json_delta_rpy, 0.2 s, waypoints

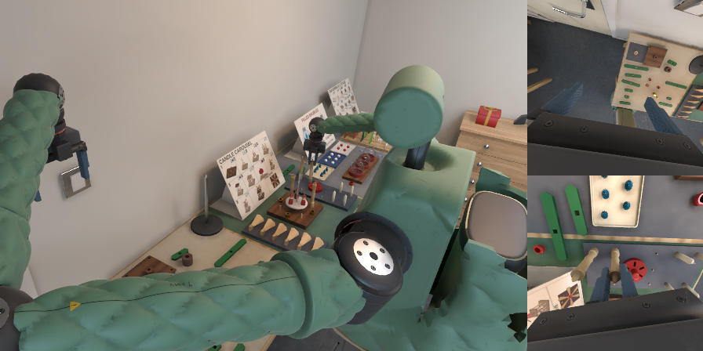R 622 -881 133, 0 0 -100, -96 -27 0, 18. L 742 362 575, 0 0 -100, 0 -100 0, 110. Base. Camera -8 764 1051, 42 -75 -50, -85 -52 6

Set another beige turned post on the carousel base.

{"right": {"position": {"x": 0.0, "y": 0.0, "z": 20.0}, "rotation": {"roll": -0.1, "pitch": -0.1, "yaw": 0.0}, "grip": 0.00}, "left": {"position": {"x": -0.3, "y": 0.1, "z": -0.1}, "rotation": {"roll": 0.0, "pitch": -0.1, "yaw": 0.0}}, "base": {"forward": 0.2, "left": 0.5, "turn_left": 0.0}}
